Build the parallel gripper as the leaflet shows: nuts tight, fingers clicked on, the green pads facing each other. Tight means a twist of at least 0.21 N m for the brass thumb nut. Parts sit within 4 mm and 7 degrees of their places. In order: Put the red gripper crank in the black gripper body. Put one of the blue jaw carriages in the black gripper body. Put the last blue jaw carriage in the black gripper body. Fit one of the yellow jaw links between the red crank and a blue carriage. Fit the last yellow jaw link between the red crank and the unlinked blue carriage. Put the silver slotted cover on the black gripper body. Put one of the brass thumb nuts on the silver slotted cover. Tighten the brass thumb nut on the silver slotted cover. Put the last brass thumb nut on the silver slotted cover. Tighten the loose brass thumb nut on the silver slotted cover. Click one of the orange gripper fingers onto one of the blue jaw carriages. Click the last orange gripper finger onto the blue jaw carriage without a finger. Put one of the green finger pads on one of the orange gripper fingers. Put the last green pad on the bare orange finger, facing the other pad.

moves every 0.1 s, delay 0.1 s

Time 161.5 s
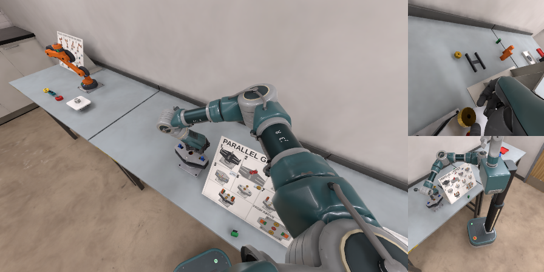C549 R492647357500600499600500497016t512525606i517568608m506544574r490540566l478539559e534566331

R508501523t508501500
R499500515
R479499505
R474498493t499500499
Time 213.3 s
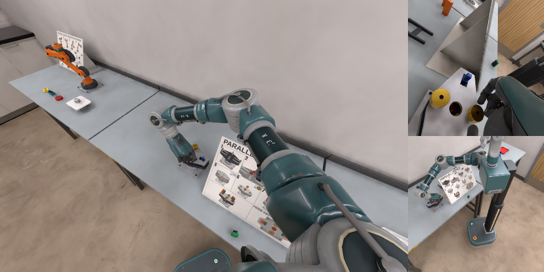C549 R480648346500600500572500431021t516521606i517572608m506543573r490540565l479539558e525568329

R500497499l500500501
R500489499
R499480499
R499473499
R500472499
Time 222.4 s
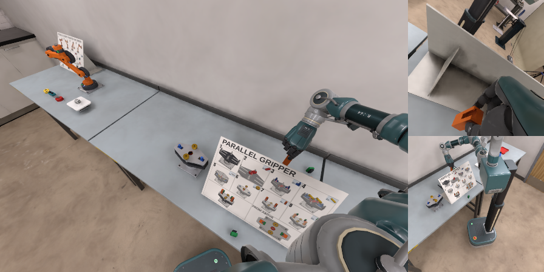C549 R585627335500600500429500429009t515529624i515562625m507545563r490542556l478541551e613555279

R445495531500498500500
R445497531500498500500e473499544
R446498530500498500500e469497543
R446497531501498500500
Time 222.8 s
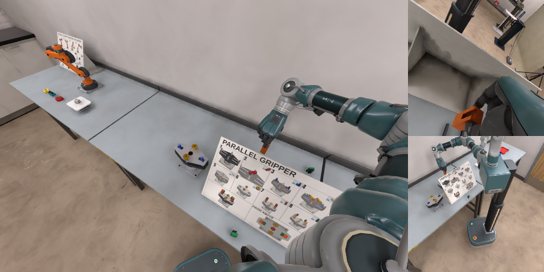C549 R563626348500600499432500427009t515529624i515562625m507545563r490542556l478541551e604557295

R445498528501498500500
R443497525501498501500
R441497521500498501500
R440498517500498500500
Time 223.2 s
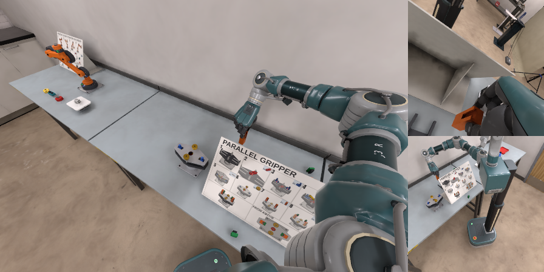C549 R541625361500600500434500425009t515529624i515562625m507545563r490542556l478541551e590557310

R439498511501498500500
R438497507501498500500t505533486r499501500l500501500e458500524
R437497501501498500500
R437497497501498500500
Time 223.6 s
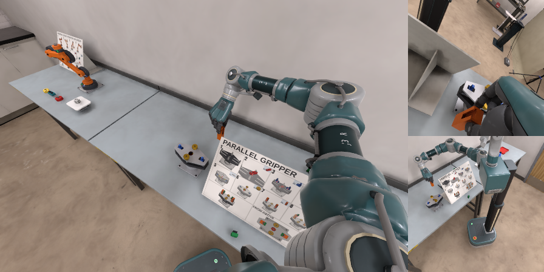C549 R516624366500600499436500423009t515529624i515562625m507545563r490543556l478542551e573558321

R437497493500498501500
R439497490500498501500
R443498489
R448498490501498500500
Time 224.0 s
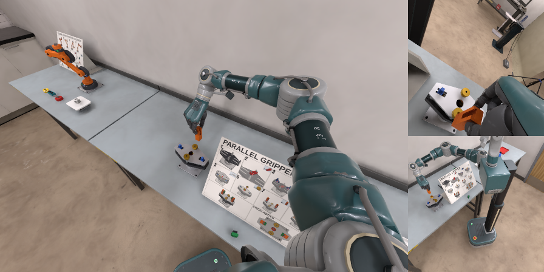C549 R491623364500600499438500421009t515529624i515562625m507545563r490543556l478542551e558558328

R455500492
R462503492
R475509494
R485512496500499501500
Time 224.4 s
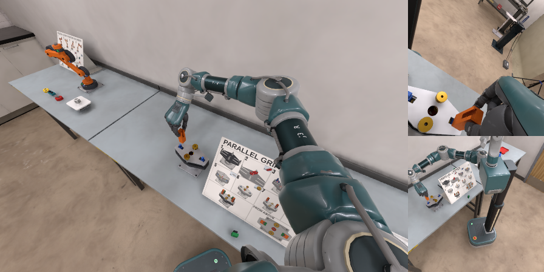C549 R475624362501600500440500420009t515529624i515562625m507545563r490543556l478542551e544559330

R494509498
hold
hold
hold
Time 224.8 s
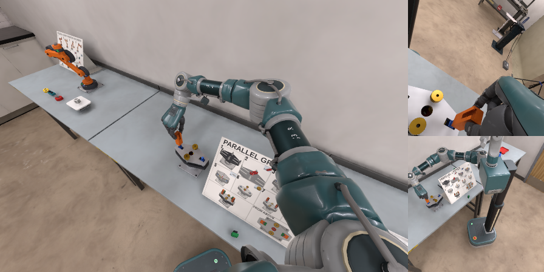C549 R471627362500600500440500420009t515529624i515562625m507545563r490543556l478542551e541562330

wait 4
R501501498
R501503498
R502505498500499501500
R501505498
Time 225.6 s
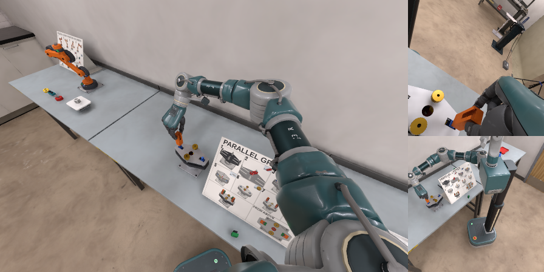C549 R472628362500600500440500420009t515529624i515562625m507545563r490543556l478542551e541562330

R501505498500499501500
R500504499
R500505499
R499505498
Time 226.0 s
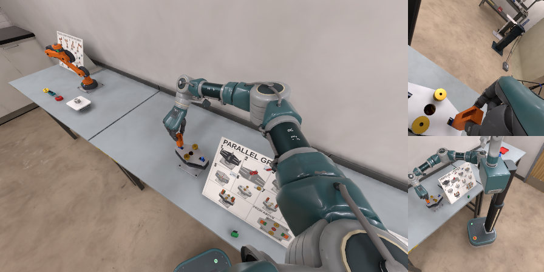C549 R472630361498600500441499419009t515529624i515562625m507545563r490543556l478542551e541563330

R499505498
R500505498
R500505498
R500505498
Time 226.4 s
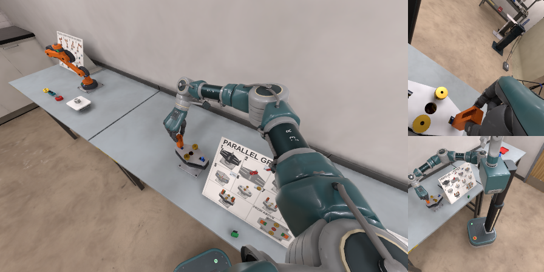C549 R472632362498600500441499419009t515529624i515562625m507545563r490543556l478542551e541565330

R500505498
R500504498
hold
R500502499
